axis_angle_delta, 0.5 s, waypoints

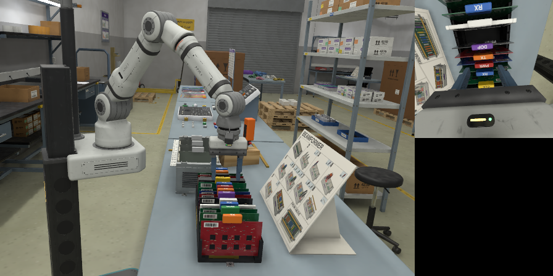R 281 -528 167, 0 0 -100, -91 42 0, 64. Base. Camera -250 -1379 549, 46 85 -26, 88 -46 5

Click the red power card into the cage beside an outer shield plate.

position: 0.0 0.0 -3.7
base: 0.0 0.0 0.0
